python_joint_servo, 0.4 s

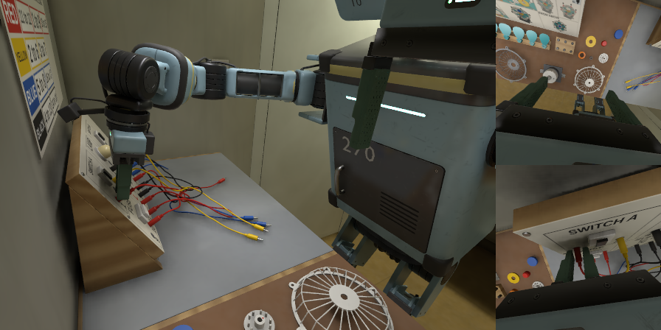R joints 109 27 -83 78 81 -91 50, 604 -159 183, 17 0 -99, 0 -100 0, 17. L joints 148 47 -98 109 122 -101 63, 397 220 370, 0 0 -100, 0 -100 0, 110. Torso joints 464. Base. Camera 621 319 441, -47 -79 -41, -87 48 7
right.servo_j([1.895, 0.470, -1.440, 1.358, 1.405, -1.585, 0.877])
right.gripper.move(0.017)
left.servo_j([2.585, 0.818, -1.713, 1.896, 2.126, -1.759, 1.100])
left.gripper.move(0.110)
torso.move(0.464)
base.move(0.000, 0.000, 0.000)

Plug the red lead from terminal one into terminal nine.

right.servo_j([1.917, 0.487, -1.423, 1.395, 1.421, -1.615, 0.860])
left.servo_j([2.585, 0.818, -1.713, 1.897, 2.127, -1.759, 1.101])
